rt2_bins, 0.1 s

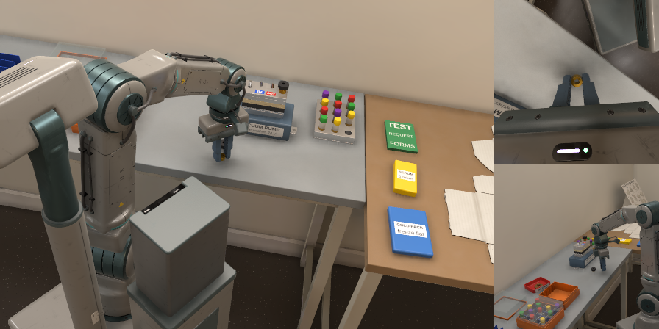R 89 -350 28, -4 2 -100, 28 96 0, 17. Base. Camera -530 353 931, 43 -56 -70, -73 -67 9

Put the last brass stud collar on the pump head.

0 131 122 142 128 128 140 232 128 128 128
